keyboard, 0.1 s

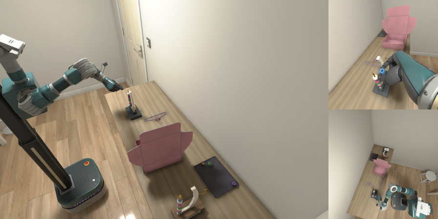R -362 745 1149, 63 70 32, 46 -1 -89, 5, tips 16 32 124, 16 59 126, 7 45 63, -10 43 56, -22 42 51. Base. Camera 1000, -2 65 76, 100 4 0

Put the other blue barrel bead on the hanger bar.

> x5
